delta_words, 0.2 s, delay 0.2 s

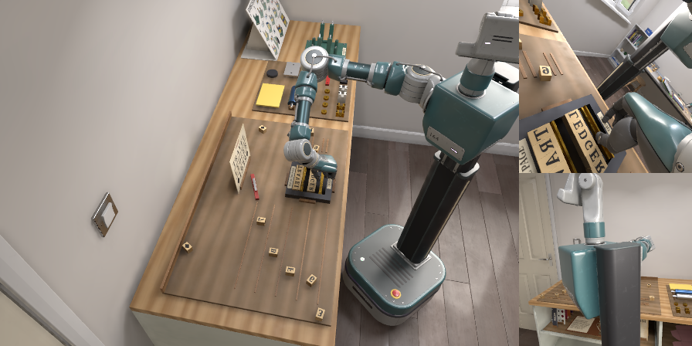R 208 1113 952, 5 100 1, 95 -5 31, 9, tips 15 30 124, 15 64 125, 6 43 72, -10 41 63, -22 40 57. Base. Camera 2030, -2 75 66, 100 2 0

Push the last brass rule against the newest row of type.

R right 5 near 1 tipnear 1 ccw 41 tipleft 2 open 1t500499500i500501500m500501502r500499502l501499502 B500500500
